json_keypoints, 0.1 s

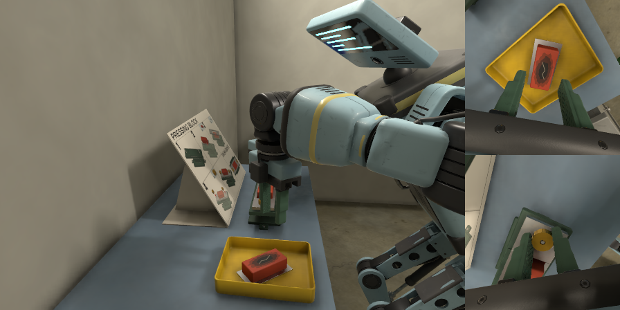R 489 62 888, 0 0 -100, -75 -66 0, 25. L 440 377 936, 1 0 -100, -67 75 0, 42. Base. Camera 387 916 1229, 23 -93 -30, -97 -23 -3
{"right": {"points": [489.1, 61.8, 1007.8, 506.0, 76.6, 887.8, 472.6, 47.0, 887.7]}, "left": {"points": [439.4, 377.4, 1055.5, 419.3, 400.7, 935.4, 460.9, 354.1, 935.6]}, "base": [0.0, 0.0, 0.000]}

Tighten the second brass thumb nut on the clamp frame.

{"right": {"points": [488.6, 62.4, 1007.7, 501.7, 74.0, 887.7, 475.8, 50.6, 887.7]}, "left": {"points": [439.6, 377.4, 1055.6, 419.6, 400.7, 935.5, 461.1, 354.1, 935.7]}}
